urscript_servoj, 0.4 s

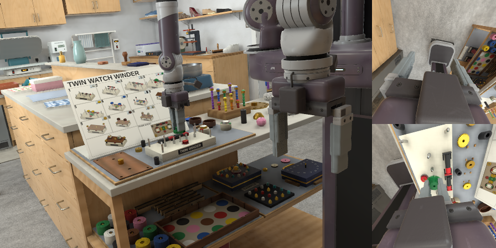R joints 59 36 33 108 1 4 -57, 220 -450 93, 0 0 -100, -4 -100 0, 21. L joints -2 20 32 103 0 24 2, 405 175 195, 0 0 -100, 0 -100 0, 94. Torso joints 790. Base. Camera 842 469 401, -56 -79 -26, -79 60 -10
servoj([1.0243, 0.6329, 0.5721, 1.8782, 0.0122, 0.0616, -1.0004]) # right
rq_move(198) # right
servoj([-0.0381, 0.3510, 0.5621, 1.8045, 0.0004, 0.4243, 0.0377]) # left
rq_move(0) # left
set_torso([0.790])
set_base([0.000, 0.000, 0.0000])

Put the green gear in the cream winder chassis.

servoj([1.0246, 0.6436, 0.5752, 1.8700, 0.0153, 0.0556, -1.0044]) # right
rq_move(255) # right
servoj([-0.0382, 0.3523, 0.5616, 1.8030, 0.0004, 0.4256, 0.0378]) # left
set_base([0.000, 0.000, -0.0001])
